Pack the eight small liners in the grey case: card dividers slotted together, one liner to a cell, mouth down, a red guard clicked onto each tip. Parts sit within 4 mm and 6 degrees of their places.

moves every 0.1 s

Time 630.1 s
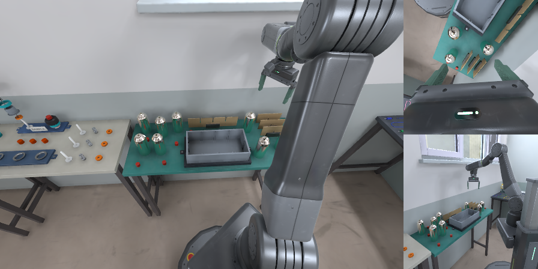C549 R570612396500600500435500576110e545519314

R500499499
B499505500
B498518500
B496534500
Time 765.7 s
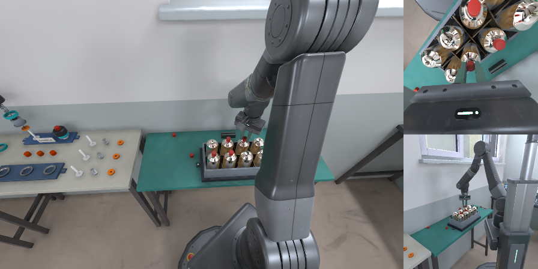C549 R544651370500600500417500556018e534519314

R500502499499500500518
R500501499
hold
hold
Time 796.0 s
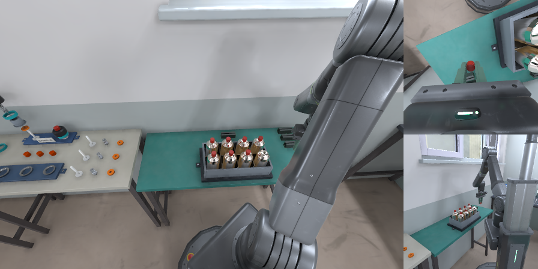C549 R599654358500600500402500520019e562522314

R457475492
R455480492
R453488492
R451496492
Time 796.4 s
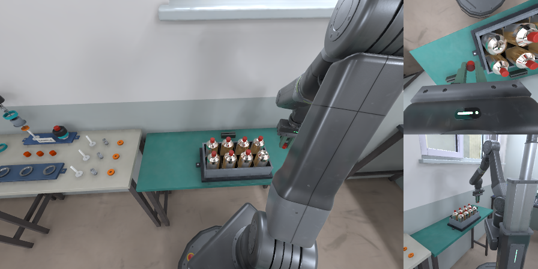C549 R580645355500600500402500520019e550515304

R455500492
R464502494
R476502496
R490501498
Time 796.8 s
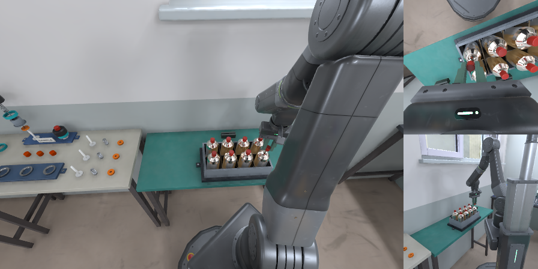C549 R563646352500600500402500520019e543513300

hold
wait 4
R501500499
hold
hold
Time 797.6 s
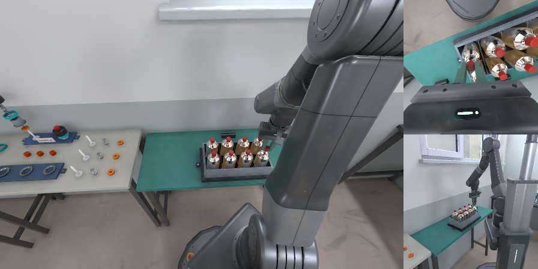C549 R563646352500600500402500520019e543513301

hold
R500503499
R500507498
R500509498
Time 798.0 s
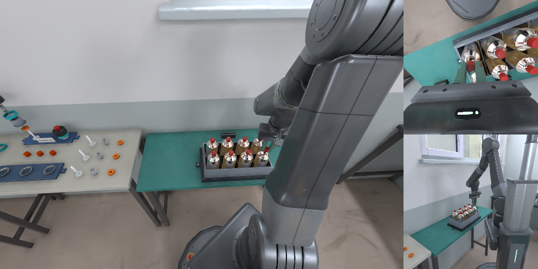C549 R563648352500600500402500520019e543514302

R500508499
R500508499
R500508499
R500509499
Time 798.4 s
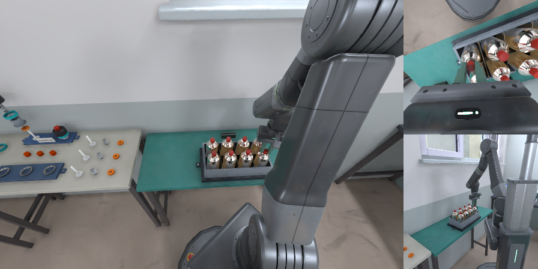C549 R563651352500600500402500520019e543515305

R500511499
R500511499
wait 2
R500506499
R501501499499500500518
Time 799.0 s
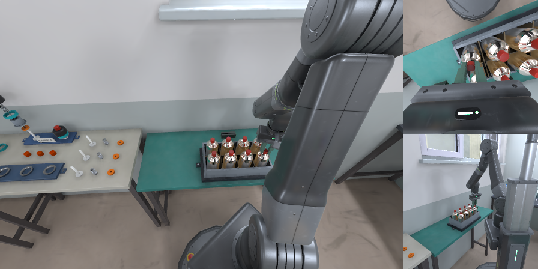C549 R563651352500600500402500520019e543515305

hold
R500501499
R500500499
R500496499
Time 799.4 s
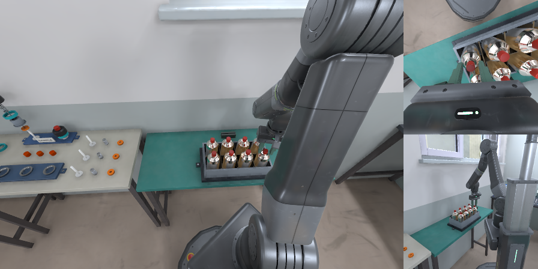C549 R563651352500600500402500520037e543515305

R499483500
R497468501500500500538
R487459503
R477457505
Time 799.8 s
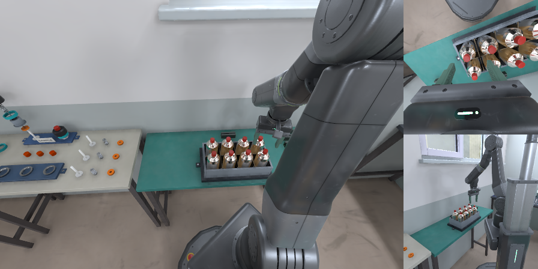C549 R560639353500600500402500520075e541511295

R476462506
R481471505
R490484503
R497495500
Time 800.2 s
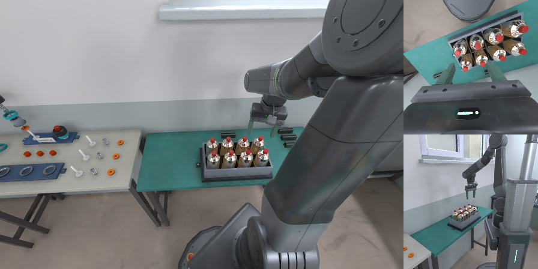C549 R552626355500600500402500520075e539509285

hold
hold
hold
hold
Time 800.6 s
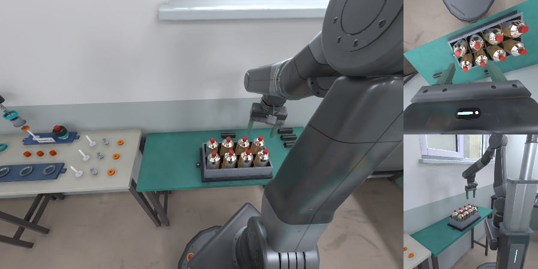C549 R552626355500600500402500520075e539509285

hold
hold
hold
hold
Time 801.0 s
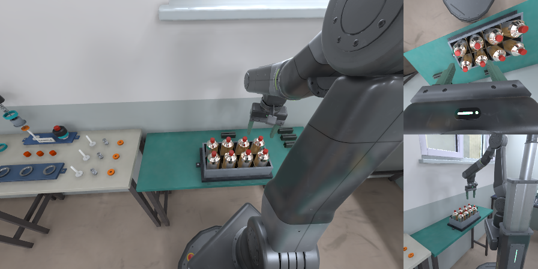C549 R552626355500600500402500520075e539509285

done
